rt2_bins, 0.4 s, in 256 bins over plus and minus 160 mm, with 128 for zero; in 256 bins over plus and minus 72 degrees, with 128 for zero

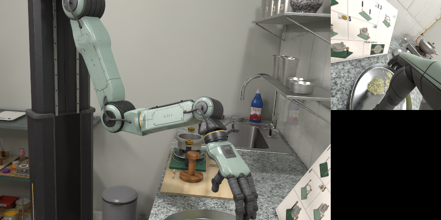R 685 129 1024, -1 0 -100, 97 -24 -1, 115, tips 20 -23 142, 27 135 143, 5 136 144, -16 136 140. Base. Camera 1224 -585 1466, -74 63 -22, 64 77 5

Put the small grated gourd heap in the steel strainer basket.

0 138 121 117 128 128 124 0 128 128 128 128 128 128 128 128 128 128 128 128 128 128 128
